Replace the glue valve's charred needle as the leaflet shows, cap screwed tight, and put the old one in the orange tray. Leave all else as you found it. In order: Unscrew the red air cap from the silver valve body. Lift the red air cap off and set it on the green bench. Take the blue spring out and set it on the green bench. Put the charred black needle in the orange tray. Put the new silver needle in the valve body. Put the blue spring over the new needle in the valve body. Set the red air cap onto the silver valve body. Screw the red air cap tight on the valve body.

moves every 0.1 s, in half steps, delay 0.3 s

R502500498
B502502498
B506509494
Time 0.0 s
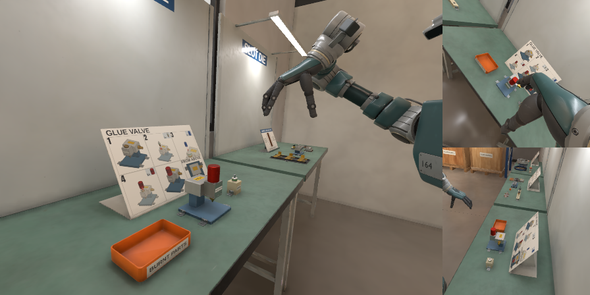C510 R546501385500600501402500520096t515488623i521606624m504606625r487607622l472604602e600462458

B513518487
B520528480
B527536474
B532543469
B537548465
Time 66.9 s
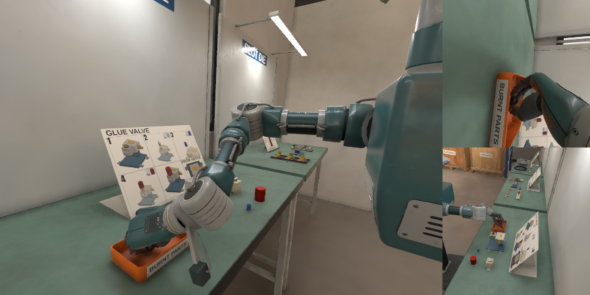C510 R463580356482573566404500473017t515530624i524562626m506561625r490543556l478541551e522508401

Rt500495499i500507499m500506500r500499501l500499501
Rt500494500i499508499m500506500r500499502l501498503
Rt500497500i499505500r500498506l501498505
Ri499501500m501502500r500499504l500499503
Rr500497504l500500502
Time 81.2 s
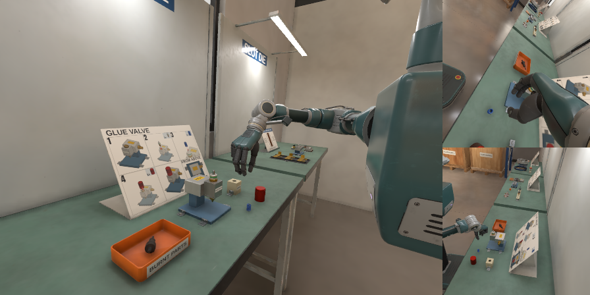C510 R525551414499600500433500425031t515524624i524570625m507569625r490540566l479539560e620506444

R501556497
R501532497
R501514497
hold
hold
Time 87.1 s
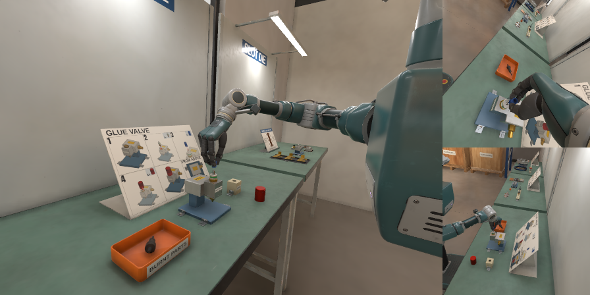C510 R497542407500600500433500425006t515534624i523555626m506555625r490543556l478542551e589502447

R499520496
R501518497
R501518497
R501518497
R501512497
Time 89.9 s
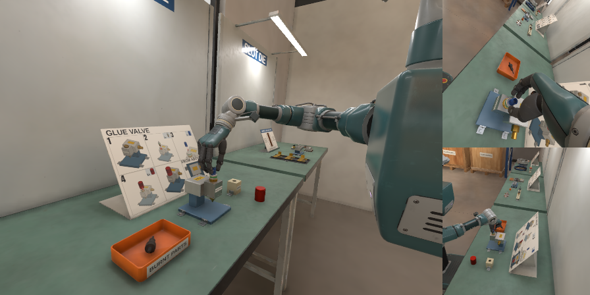C510 R497547407500600500434500425026t515526625i523567626m506568626r490541565l479540559e589504447

R577492547500466500500t500488500i500512500m500511500
R590506556500462500500t500487500i500513500m500512500
R592510556502460499500
R591510555502460499500e557504496
R589514554501460497500
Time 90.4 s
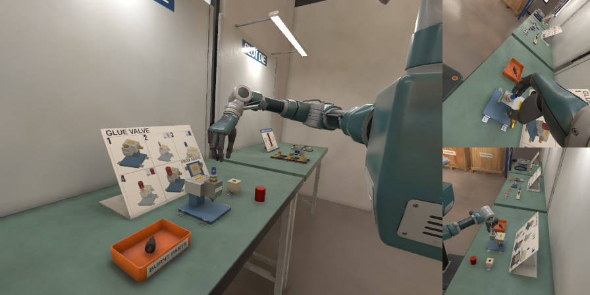C510 R507538413499600500446500416041t514519625i523575626m506575626r490540566l478539559e597502447

R589524554499462498500
R585540552501462497500
R573560545501468497500
R556576535502474499500
R538586521502484499500
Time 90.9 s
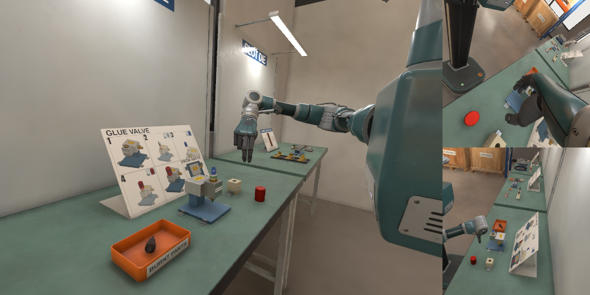C510 R529541428499600500477500403058t514510625i523583626m506583626r490540566l478539559e611504446

R522584512502490499500
R509568503
R504548499
R501524497500500500500
hold
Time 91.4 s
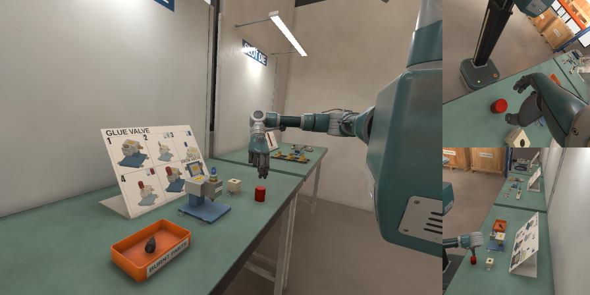C510 R542560436500600500496500400058t514510625i523583626m506583626r490540566l478539559e618508445

hold
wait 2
R502512496t501501500i500499500
R503526498t501503500i500498500m500497500
R503538498t501504500i500499500m500498500e494502502
R502540499t501514499i500494500m500493499r500501498l501500498
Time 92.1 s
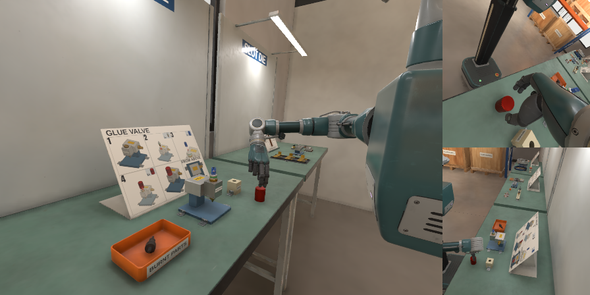C510 R543566437500600500497500400058t514510625i523583626m506583626r490540566l478539559e618510445

R499536498t500501500i501500500m500499500r500501500l501500500
R501530497t500509499i500494500m500494499r500500499l500500499
R501516497t499495500i500500499m500501500r500500501l500500501
Ri500499500m500501500
R501500497r500500501
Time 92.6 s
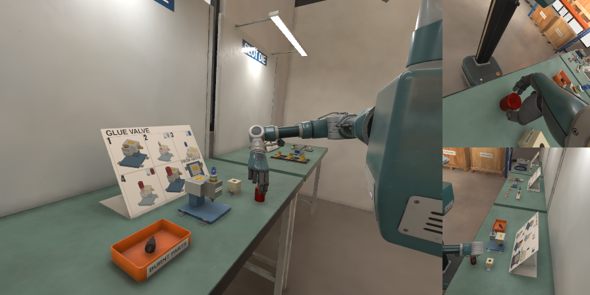C510 R543575437500600500497500400044t516519624i524579626m506578625r490541565l479539558e617511445

Rt500503500i500497500m500497500
Rt500510500i500491500m500491500
Rt500512500i500488500m500488500
Rt500511500i500488500m500488500
Rt500505499i500498499m500498499
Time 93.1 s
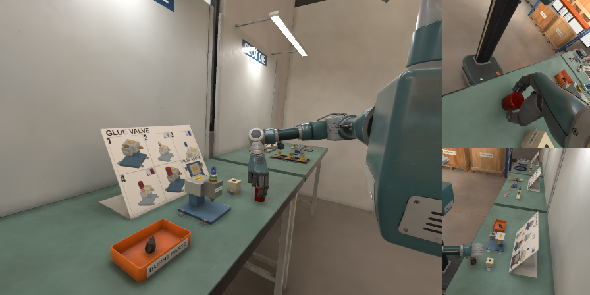C510 R543577437500600500497500400048t515515624i524578626m506578625r490540566l479539559e617512445

Rt502520494i499493497m499493496r500500498l500501498
Rt504533488i498487496m499488494r500500497l501500497
Rt504536486i498483495m499484493
Ri497480495m500482494r500500497l501500498
Ri497479494m500482493r500500497l500500498
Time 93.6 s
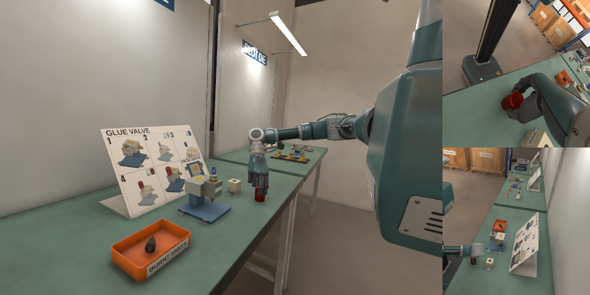C510 R543577437500600500497500400034t515522625i524571625m506571625r490540566l479539559e617512445

Rl500500498
Rt503534487r500500497l500500498
hold
Rr500501497l500501498
R501488497500496500500
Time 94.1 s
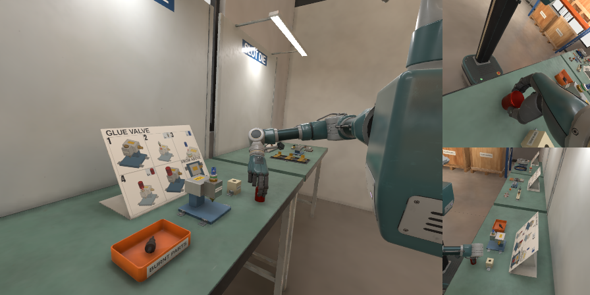C510 R543577437500600500497500400031t515525624i524571625m506571625r490540561l479539555e617512445

R501468497500490500500
R501442497500482500500r499501498l500501498
R499418496500474500500
R499402496500468500500
R497390495502462499500
R489388491502456499500r500502499l500501500
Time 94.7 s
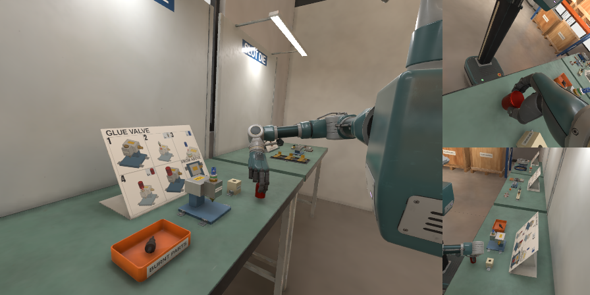C510 R543572437500600500503500400031t515525624i524571625m506571625r490541557l479540552e616511445

R475392481500450500500
R460408472500448500500
R446426462502446499500
R434444455501444497500e405400491
R425458449502444499500e396396480
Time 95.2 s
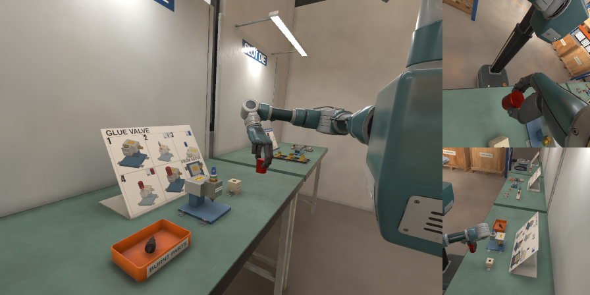C510 R541546435499600500537500407031t515525624i524571625m506571625r490543556l478542551e607506447

R418472444500446500500e391416469
R411484439500446500500e385438461
R409490438500444500500e382442449
R409492435500444500500e384446437
R415494441501448502500e395454433
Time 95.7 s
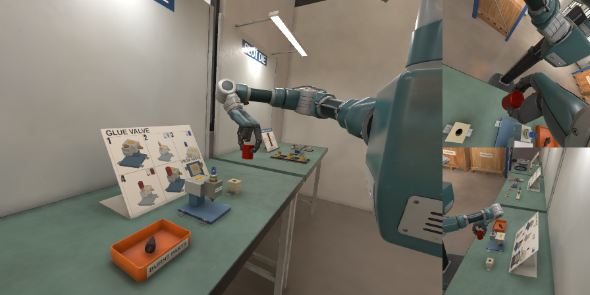C510 R524532424500600500576500435031t515525624i524571625m506571625r490543556l478542551e581487444

R424496447501454502500e411466434
R443508461501466502500e433482449
R466522474500480500500e459500470
R488524489498490501500
R498514497
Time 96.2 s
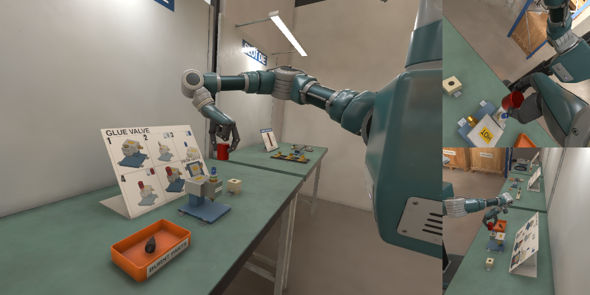C510 R502531410500600500597500475031t515525624i524571625m506571625r490543556l478542551e554474428

hold
hold
hold
hold
hold
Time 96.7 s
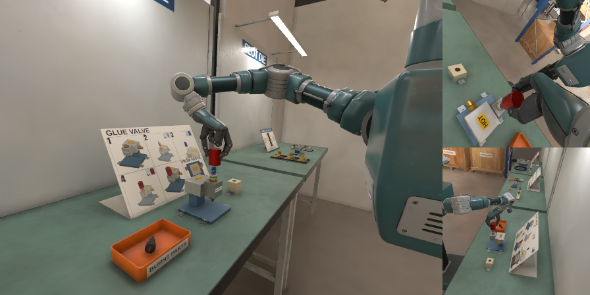C510 R497535407500600499599500485031t515525624i524571625m506571625r490543556l478542551e549475424

R499514496
R498530494
R498540494
R499538496
R502534496e493512500
R502528496
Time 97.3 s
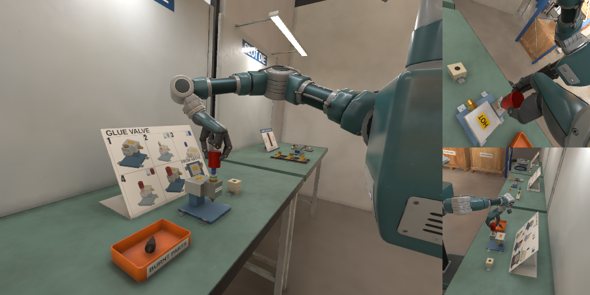C510 R497538407500600499599500485031t515525624i524571625m506571625r490543556l478542551e548476425

R502524496
R501522497
R501514497
hold
hold
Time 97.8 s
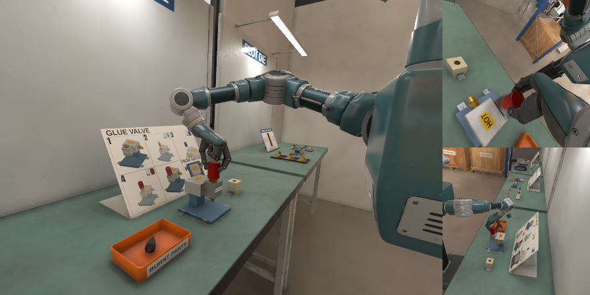C510 R497546407500600500599500485031t515525624i524571625m506571625r490543556l478542551e547480425

R501504494500524500500
R502504496500552500500e512510514
R502504496500586500500
R502504496500608500500e548508536
R502504496500620500500
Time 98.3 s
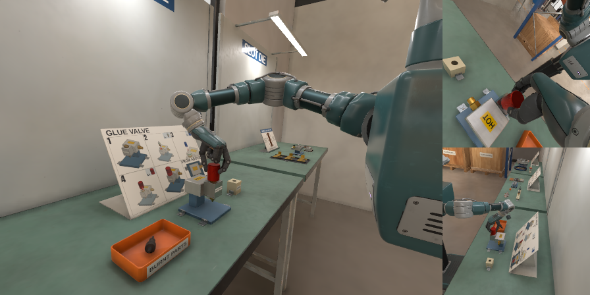C510 R497548407500600500597500475031t516524624i524571625m507570625r490543556l478542551e547481426

R502504496500624500500e585530556
R502504496498624501500
R503504498498624501500t502535487i498481495m499484495
R502502496498624501500
R501504497498624501500e604486523
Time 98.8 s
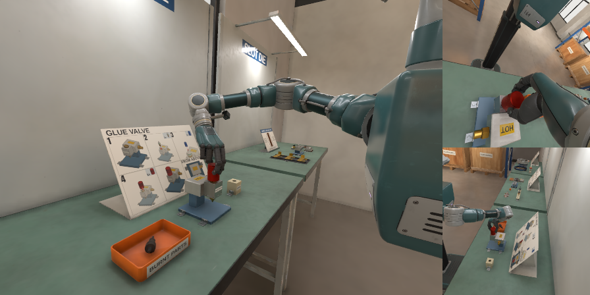C510 R497548407500600501537501407031t515524624i524570625m507570624r490543556l478542551e560483435

R499504496498618501500
R499504496500610500500e572450496
R499504496498592501500t506536486
R498504497498570501500
R498504497500556500500e510440475
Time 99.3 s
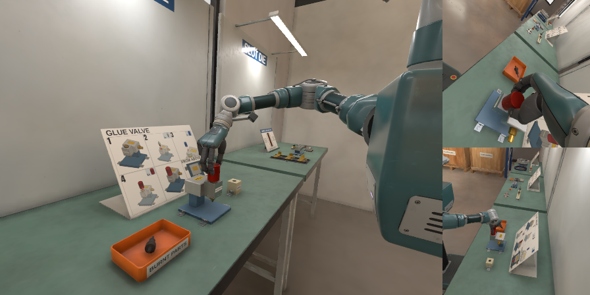C510 R497548407500600500439500421031t513524624i525569625m506570625r490543556l478542551e585482443

R498504497500552500500
R499504496502552499500e491434465
R501504497502552499500e495458477
R501504497500552500500e495480489
R501504497500554500500e498502501
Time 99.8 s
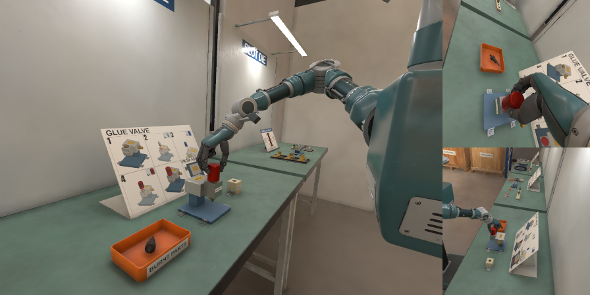C510 R497548407500600499406500466031t513523624i525569625m506569625r490543556l478542551e591467437

R499504498500554500500e496522512
R499504498501562502500t507536486e490542521
R499504498503584501500e468558528
R499504498500606500500e439562521
R497504499500618500500
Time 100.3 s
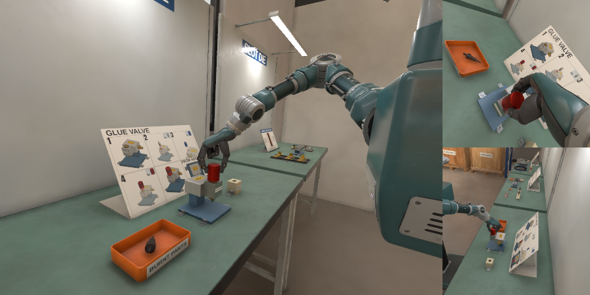C510 R497548407500600499401500511031t513523624i525569625m506569625r490543556l478542551e590462435

R499504498500622500500
R499502498502624499500
R499502498502624499500e392492449
R499504498502624499500t508537486i496482494e403490444
R499502498502620499500e418494449
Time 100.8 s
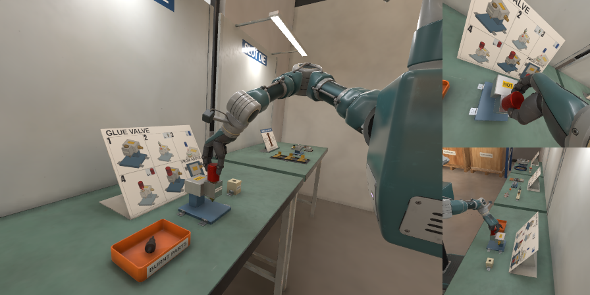C510 R497548407500600499449501586031t514523624i525569625m506569625r490543556l478542551e573470436

R499502498499600498500
R499502498499572498500
R501502497500540500500
hold
hold
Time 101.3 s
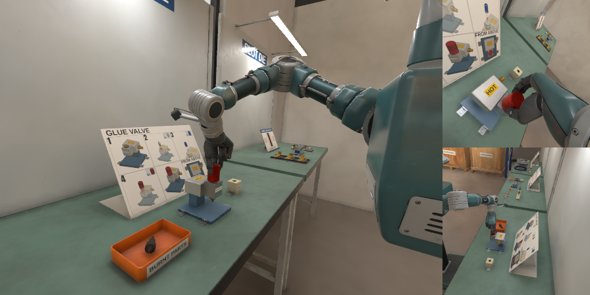C510 R497548407500600500541500591031t515523624i523570625m506569625r490543556l478542551e552469424

R499502498t505535488i499482495m500486495
Rt502518496i499491498m500493498
Rt499500500i499500500m500500501
Rt500499500i499501500m500501500
Rt500499500i500502500m500502500
Rt501499500i500502500m500502500
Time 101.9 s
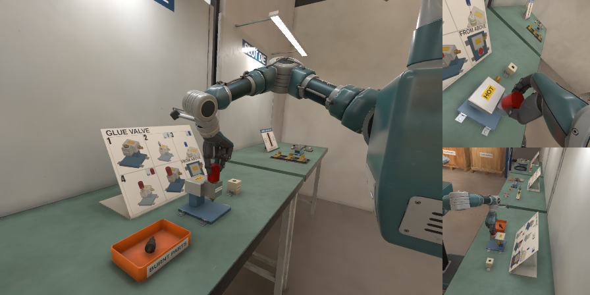C510 R497548407500600500551500586032t516522624i523570625m506569625r490543556l478542551e550470423

Rt501497500i500503500m500503500
Rt500494500i500506500m500507500r500499502l500500502
Rt499496500i501504500m501506500r500498506l501498505
Rt499498500i501502500m501503500r500498504l501497505
Rr500498506l501498505
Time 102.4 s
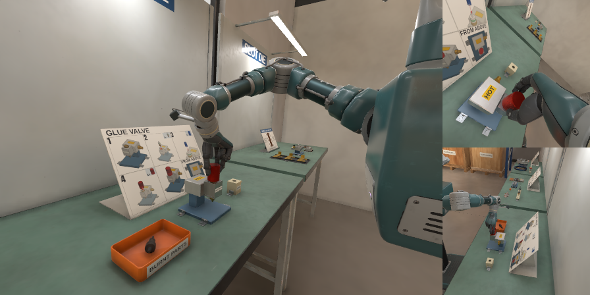C510 R497548407500600500551500586039t516519625i522574626m505573625r490543556l478542551e550470423

R501500497500486500500t500497500i500503500m500503500r500499505l500500503
R501500497500462500500i500503500m500503500r500499505l500500503
R501498497500430500500r500500502e534486516
R501498497501400502500t500499500r500500501
R501498497501384502500e576490539
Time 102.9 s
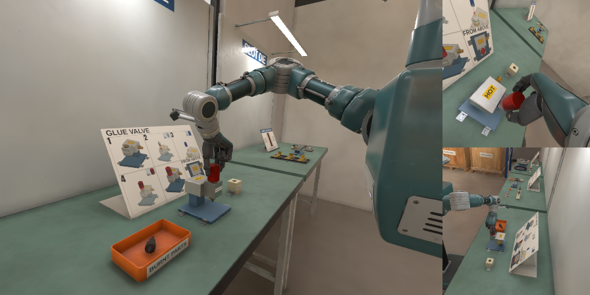C510 R497548407500600500546500589049t515515625i523578626m506579625r490540564l478540558e550470423

R502498499500380500500l501500501
R502498499500378500500e605514553
R501500497501378502500
R502498496501384502500e609534545
R502498496501390502500
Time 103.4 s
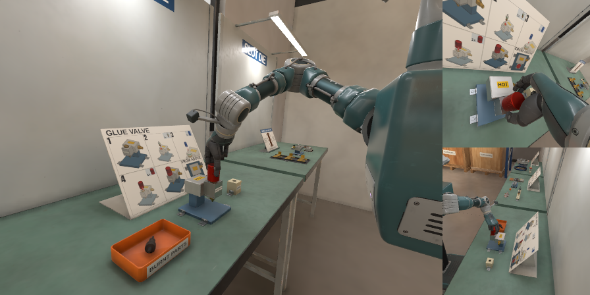C510 R497548407501600499459501591052t515513625i523580626m506580625r490540566l479539559e565468431

R501498497499398503500e583532524
R499500498498412501500
R497498499498422501500
R499498498498426501500e525534512
R501498497498426501500e517558518
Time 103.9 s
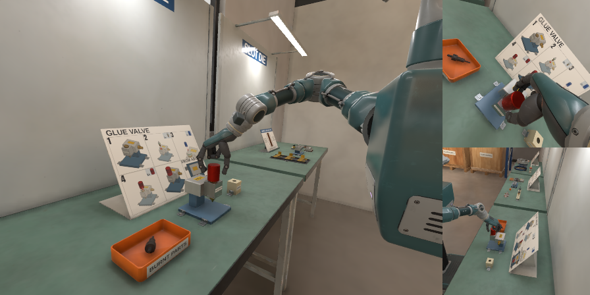C510 R497548407500600501402500518052t515513625i523580626m506580625r490540566l479539560e589475441

R502500499500424500500
R502500499500422500500
R501498497500416500500
R501500497500410500500
R501500497500402500500
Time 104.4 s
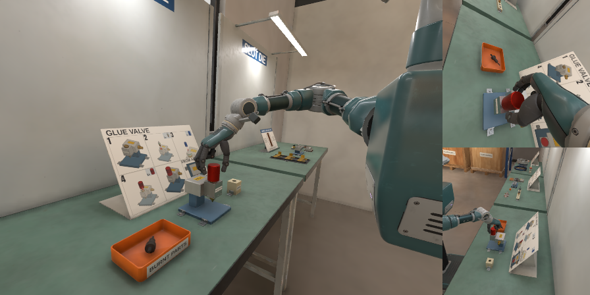C510 R497548407500600500411501455052t515513625i523580626m506580625r490540566l479539560e594485444

R501500497500390500500e418526492
R501498497500382500500
R501498497500378500500e393508472
R501500497500378500500
R501498497500376500500e398500457
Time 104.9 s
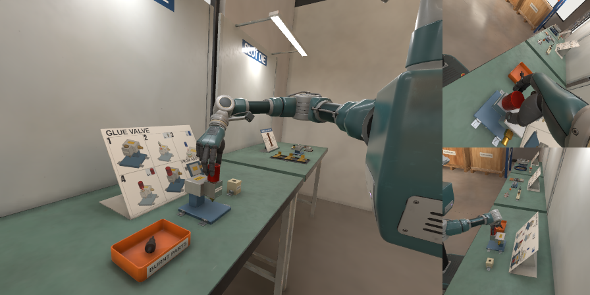C510 R497548407500600500475500403052t515513625i523580626m506580625r490540566l479539560e582494445

R501498497502376499500
R502500499504378499500t500507499i500497499m500497499l500500499e418476451
R501500497504384499500t500503500i500498500m500497500l500499500e435448449
R502498499504404499500t500507499i500496499m500496499l500500499e454440456
R502498499504432499500t500499500i501500500m500500501e471454467
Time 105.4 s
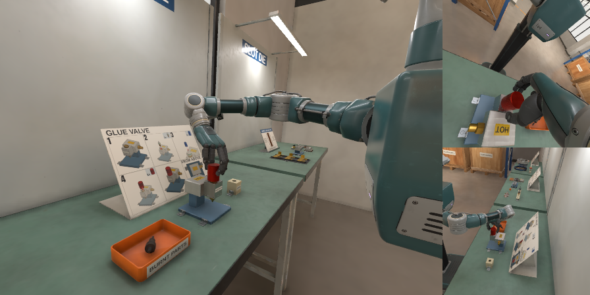C510 R497548407500600498572499431052t515513625i523580626m506580625r490540566l479539560e557495436

R501498502503464501500t500504500i500495500m500495500l500501500
R500498500t500509501i500490501m500490501l500500501
Rt500511501i500489501m500488500
Rt500507500i500488500m500488500
Rt501511497i499496498m500495497r500500499l500500499
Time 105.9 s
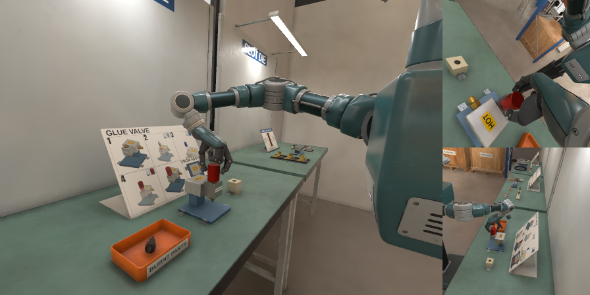C510 R497548407500600500599500485041t515519624i524575625m506575625r490540566l479539559e548485428

Rt502525491i498490496m499489494r500500497l501500497
Rt503538485i497485494m499484492
R501500497500508500500t503536486i498484495r500500497
R502498496500530500500t503535487i498481495m500481493r500500497l501500497
R502498496500558500500e516504513
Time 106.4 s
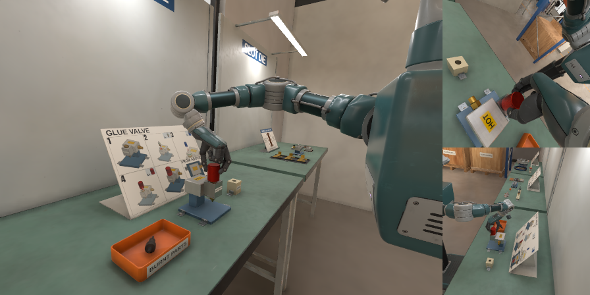C510 R497548407500600500599500485032t516523624i524570625m506571625r490540564l479539558e548485428

R502500496500588500500t503535486r500500497
R502500496500610500500t503536486r500501497l500500498e552504535
R502500496500620500500
R499500496500622500500r500501498l500500498e584498543
R499500496498622501500e595510545
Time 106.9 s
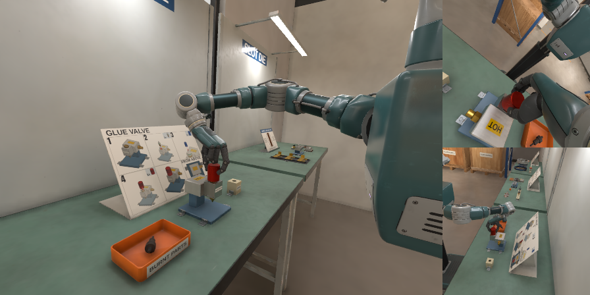C510 R497548407500600500582500443031t515524624i524569625m507570625r490540560l479539555e551485430

R499498496498622501500t504536486r500501498l500501498
R499500496500622500500
R498500497500620500500e599482519
R498500497501612502500i497482494r499501499l500501499
R498500497501604502500e570456497
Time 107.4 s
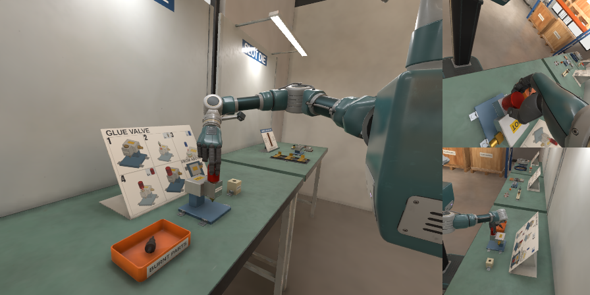C510 R497548407501600500490500400031t515524624i524569626m507571625r490541557l479540552e572486441

R498500497499590503500
R496500498498576501500e526440481
R496500498498568501500
R496500498500566500500
R499500498502562499500e485424459
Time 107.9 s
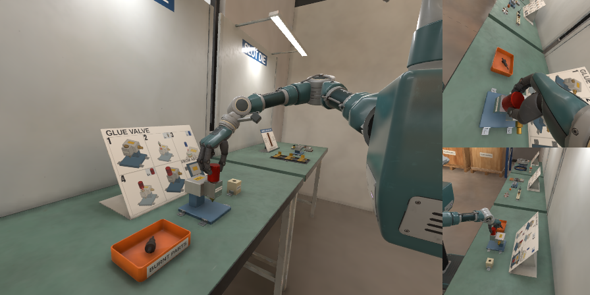C510 R497548407500600500416500445031t515523624i524569625m507570625r490542556l478541551e591478442

R499500498502556499500e487456473
R499500498500554500500e492494496
R498500501501556502500t506537486i498483495r500501500l500501500e496522512
R498500501500568500500e484546523
R498500501500588500500e464560526
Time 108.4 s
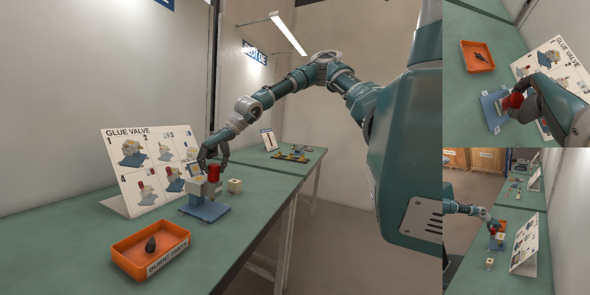C510 R497548407501600500400500494031t514523624i524568625m507570625r490542556l478541551e590461434

R497500499500606500500e433542511
R499500498503618501500
R499500498502622499500
R499500498502624499500e389480449
R500500500502624499500
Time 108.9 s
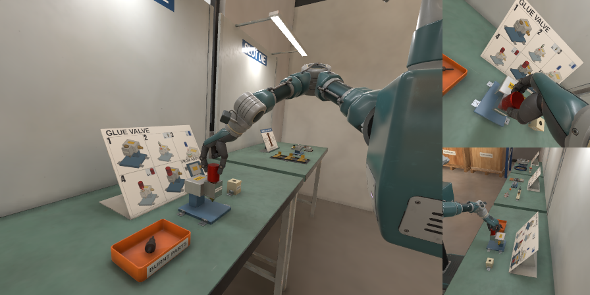C510 R497548407500600499421501561031t516523624i525569625m507570625r490543556l478542551e583469438

R500500500501624497500e408498448
R502500499501614497500e425498451
R501500497501594497500
R501500497501566497500
R502500496499534498500
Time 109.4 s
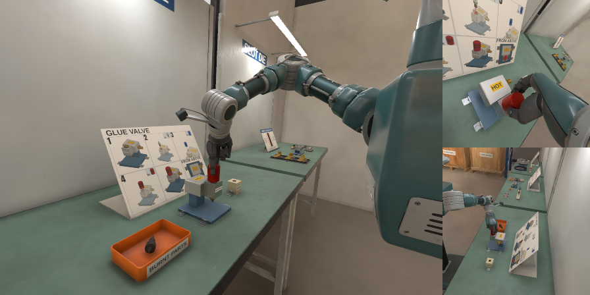C510 R497548407499600500515501599031t515523624i524568625m507570625r490543556l478542551e558467426

hold
hold
hold
hold
hold
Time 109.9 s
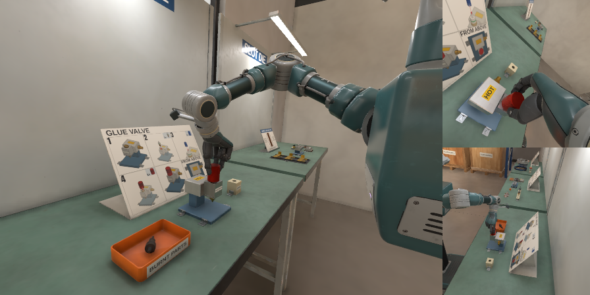C510 R497548407500600500551500586031t515523624i525568625m507570625r490543556l478542551e550468422

R502502496
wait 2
Rt503523493i498489497m499489496
Rt500504500i500498500m500498500
Rt500499500i500501500m500501500
Rt500499500i500501500m500501500
Rt500499500i500502500m500502500
Rt500498500i500502500m500502500
Rt500493500i499507500m500507500r500499502l501499502
Rt499495500m500506500r500499504l500499503
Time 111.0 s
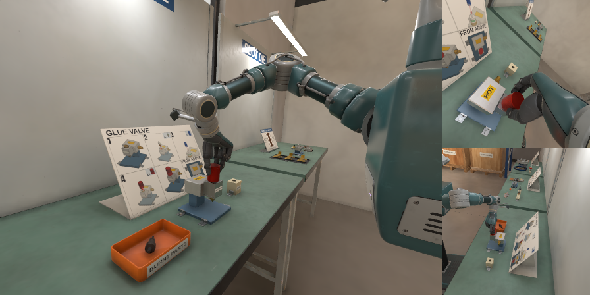C510 R497548407500600500551500586035t516521625i525570626m507572626r490543556l478542551e550468422

Rt499497500i499504500m499503500r500498507l500498503
Rt500501500l501498506
R501498497500492500500t500498500i500503500m499502500r500500504e503494498
R501498497501470502500r500500502l500500503e514488503
R501498497501440502500r500500502l500500502
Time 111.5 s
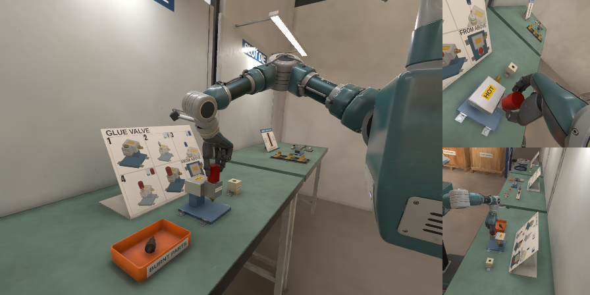C510 R497548407500600500551500586047t515515625i524577626m507578626r490542560l478541553e550468422

R501498497500408500500
R501498497500388500500r500500502e569492539
R501498497501380502500r500499501l501500501
R501498497501378502500e600508554
R501500497500378500500e610534561
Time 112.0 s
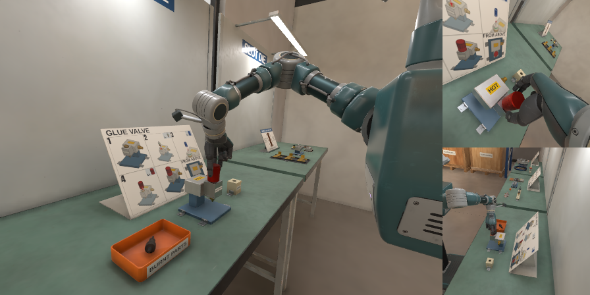C510 R497548407500600500516500599051t515514625i524580626m506580626r490541565l478539559e555466424

R501500497500382500500e614560564
R501500497499388503500
R502498499499396503500e591544533
R501498497499408503500
R499498498498418501500
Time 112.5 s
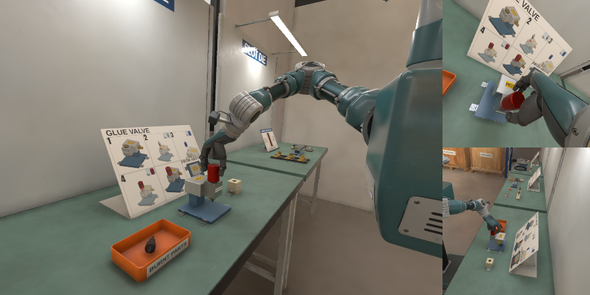C510 R497548407501600500422501563052t515513625i524580626m506580626r490540566l479539560e579471438

R499500498498424501500
R499498498498426501500e520550516
R501498497498426501500
R502500499500424500500
R500498500501420502500
